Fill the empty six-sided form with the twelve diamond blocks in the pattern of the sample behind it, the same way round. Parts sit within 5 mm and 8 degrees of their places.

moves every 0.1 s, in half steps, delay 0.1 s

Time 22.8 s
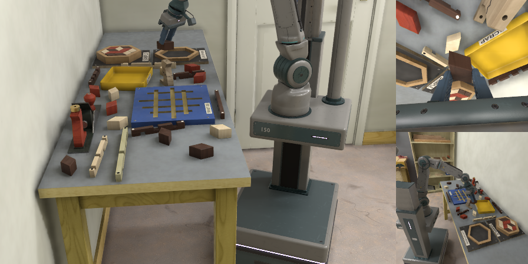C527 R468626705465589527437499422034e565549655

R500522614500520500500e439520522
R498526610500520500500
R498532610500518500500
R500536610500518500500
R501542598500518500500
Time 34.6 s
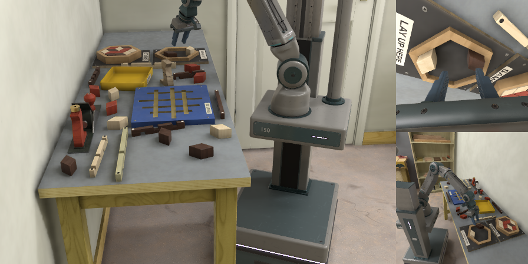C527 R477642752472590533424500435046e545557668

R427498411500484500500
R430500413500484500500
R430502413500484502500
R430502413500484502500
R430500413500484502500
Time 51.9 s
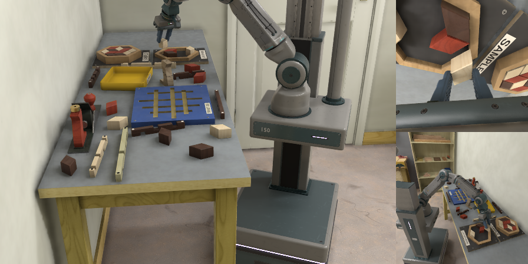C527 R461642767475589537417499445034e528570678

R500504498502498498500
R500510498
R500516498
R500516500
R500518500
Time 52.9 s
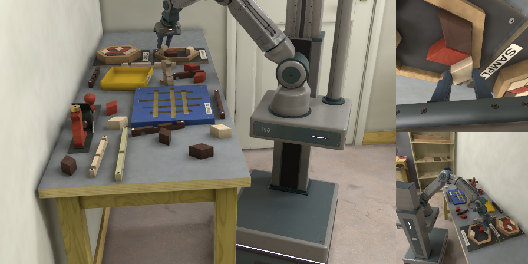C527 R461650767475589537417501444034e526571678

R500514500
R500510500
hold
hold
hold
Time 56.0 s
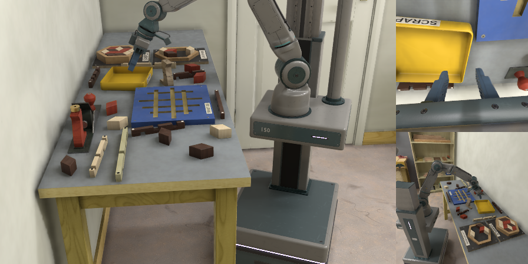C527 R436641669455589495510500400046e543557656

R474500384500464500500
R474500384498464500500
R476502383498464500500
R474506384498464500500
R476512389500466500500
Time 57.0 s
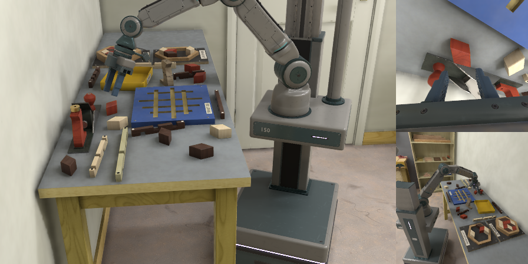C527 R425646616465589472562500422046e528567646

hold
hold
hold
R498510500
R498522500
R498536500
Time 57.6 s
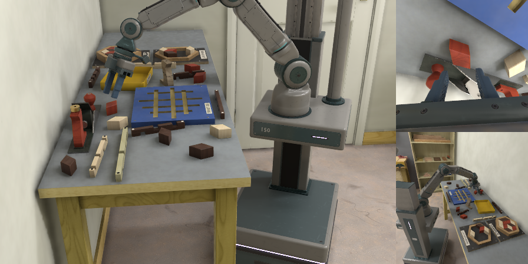C527 R424648616464589471562500422046e528568646

R500538500
R500534500502500500500
R500524500
R500512500
hold
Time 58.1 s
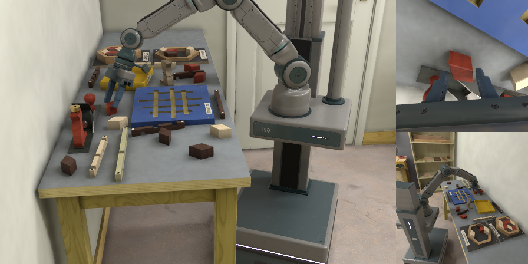C527 R424656616465589472562500422046e525570645

hold
hold
R500500500500500500486
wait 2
R500500500500500500497
R500494500
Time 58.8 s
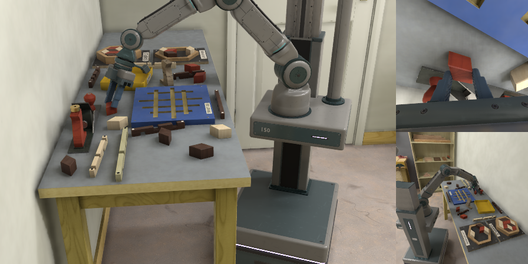C527 R424656616465589472562500422034e525570645

R500482500500500500497
R502462504
R505442512500504500500
R512430533500508500500
R522430561500510500500
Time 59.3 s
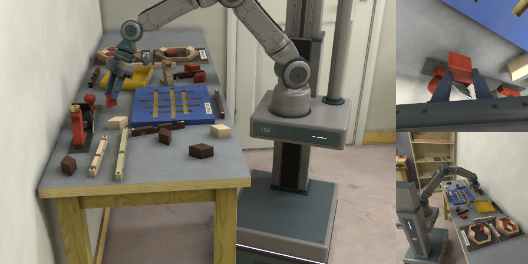C527 R425647617464589473561500421034e527568646

R532444586500510500500
R535460600500510500500
R540476605500512500500
R540486607500512500500
R540492607500512500500
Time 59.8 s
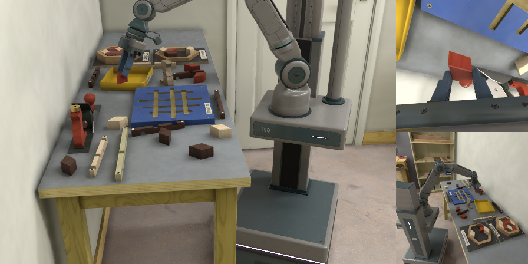C527 R434636641461589476553500415034e539559653

R540496607500512500500
R542500609500512500500
R542500609500512498500
R540500609500510498500
R540500607500510500500
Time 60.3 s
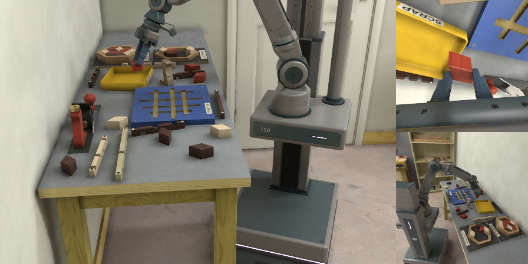C527 R444635670459589480543500410034e548555661

R542500609502512500500
R542498607502512500500
R540500607500512500500
R540500609500512500500
R542500609500512498500
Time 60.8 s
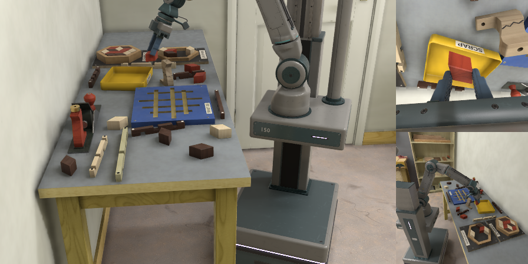C527 R455635698457589485534500406034e553553668

R542500607500512498500
R540502607500512500500
R540500609502512500500
R542500609500512500500
R542500609500512500500
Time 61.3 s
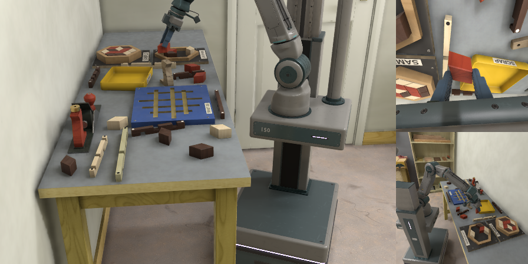C527 R465635726456589489524500403034e553555676

R542502607500512500500
R542502607502512500500
R542504607500512500500
R542506609500512500500
R540512603500510502500
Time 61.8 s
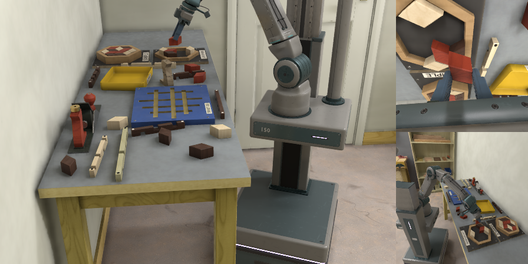C527 R475636752456589493514500401034e550559687

R535518592500510502500
R525522566500508500500
R515524537
R507518514502502500500
R502508504
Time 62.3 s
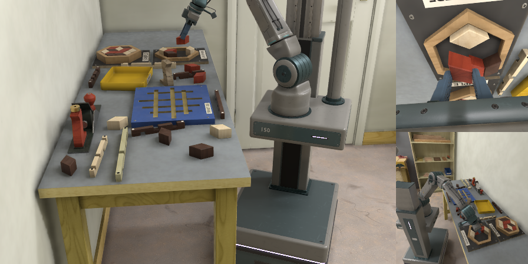C527 R483641772455589496507499400034e547566698

hold
hold
hold
R500504498
R500510498
R500512496
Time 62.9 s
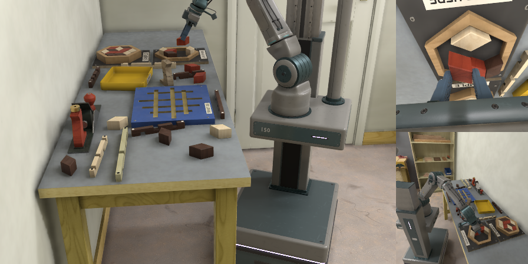C527 R483642772455589497506500400034e547566699

R500512498
R500512498
R500516500
R500518500
R500520500
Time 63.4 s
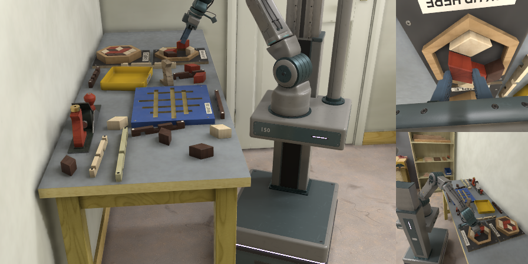C527 R483646772455589497506500400034e547566699

R500520500
R500520500
R500520500
R500520500
R502514500
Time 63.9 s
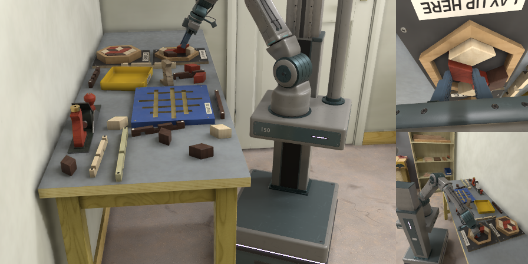C527 R483651772455589497507500400034e546568700

R502510500
hold
hold
hold
R500500500500500500512
hold
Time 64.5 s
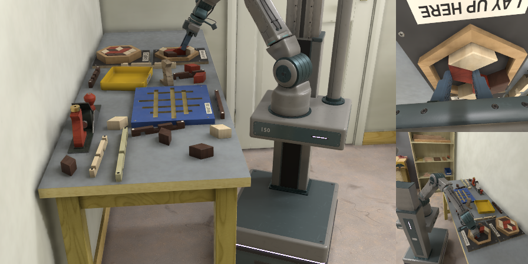C527 R483653772455589497506500400034e546568701

hold
hold
R500494500
R500482500
R495466488
R488452471
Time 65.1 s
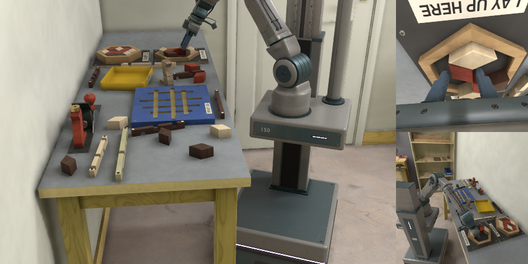C527 R483651772455589497506500400046e546568700

R478450445
R470454420500498498500
R465462400
R464470392
R466476390
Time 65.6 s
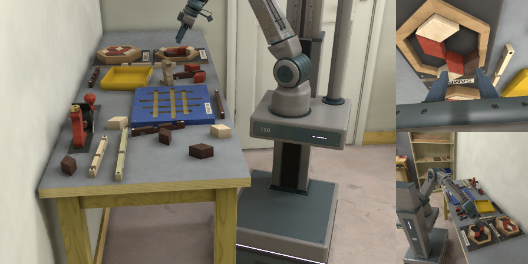C527 R477640756455589497507500400046e549560688

R470480390500498498500
R472482390
R476482387
R480484387500498500500
R482484385500496498500
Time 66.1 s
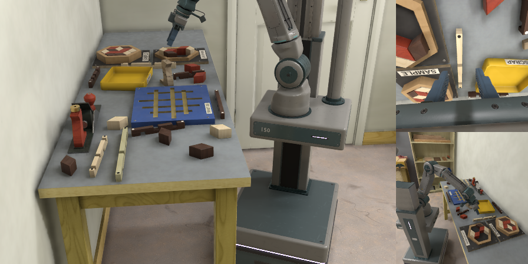C527 R469635727456590497508500400046e556553673

R484484385
R488484385
R494486386
R498490386500498500500
R500496384
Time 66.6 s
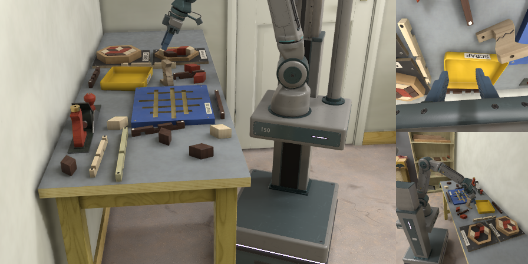C527 R466631700457590496509500400046e565549663

R504498383498498498500
R510500383498498498500
R514500385
R518500384500498500500
R520504386500498498500
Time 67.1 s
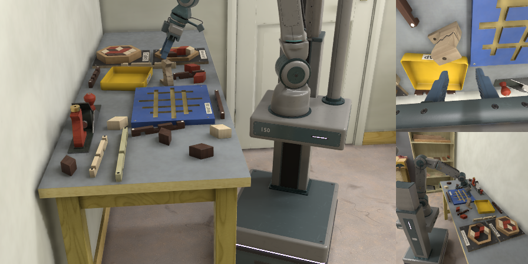C527 R468630667457590495511500401046e574547657

R524506386
R528510388500498498500
R532512389
R536514389
R540512391498498500500
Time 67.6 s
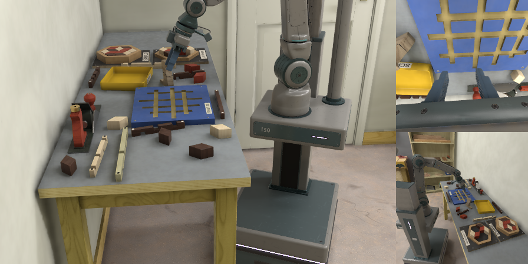C527 R475632638458591495512500401046e579547655

R544512393
R547512394500498498500
R549514394500498498500
R553514398500498498500
R557514400
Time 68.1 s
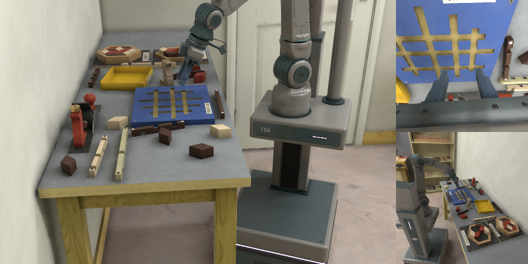C527 R486636610458591495514500401046e580547652

R559514400498498498500
R561514401
R565516405500498498500
R567518405
R564522413500498498500e472506472
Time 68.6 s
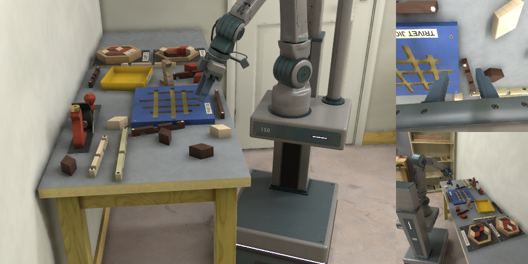C527 R502639584459591494515500401046e578547647

R559526424
R542528445
R528526466
R511520487
hold
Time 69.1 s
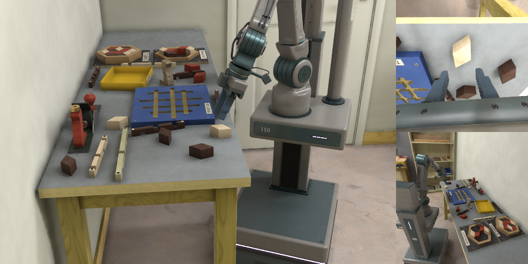C527 R515646567460591494516500401046e571549640

R500502500
hold
hold
hold
R498510500
R498520502500498500500
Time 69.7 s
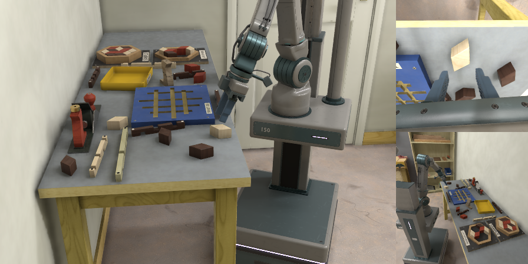C527 R515647567460591494516500401046e571549639

R498532502
R498538502
R500534500
R500524498
R502512500
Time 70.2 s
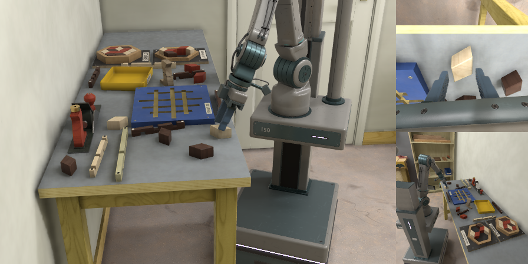C527 R515655567460591493517500401046e568550636

hold
hold
hold
R498500500500500500485
hold
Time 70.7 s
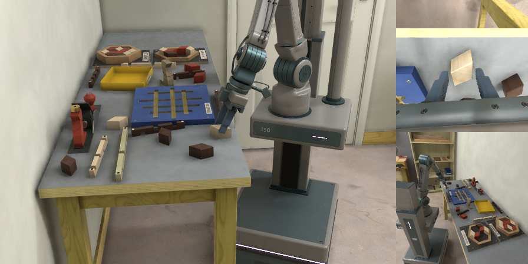C527 R515656567460591493517500401046e567551635

hold
hold
R500498500
R500488500
R500476502
R497454508500504500500
